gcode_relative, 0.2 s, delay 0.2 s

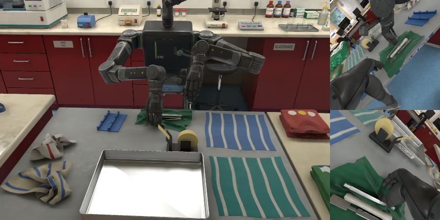R 607 -12 817, -15 0 -99, 99 1 -15, 21, tips 15 29 125, 21 64 125, 4 65 125, -13 66 121, -28 67 109. L 432 139 882, 0 1 -100, -97 25 0, 96, tips 15 12 123, 21 -106 124, 4 -106 125, -13 -107 121, -28 -104 102. Base. Camera 1700 85 1520, -86 -5 -51, -6 100 0

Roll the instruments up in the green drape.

T1 G91 G1 X1.4 Y-0.5 Z-0.8 A-0.2 B-1.1 C0.0 S31.0
T1 M100 (thumb) 0.0 -2.4 0.0
T1 M100 (index) 0.8 4.9 0.3
T1 M100 (middle) 0.0 2.5 1.0
T1 M100 (ring) 0.0 2.4 0.0
T1 M100 (little) -0.7 2.3 0.0
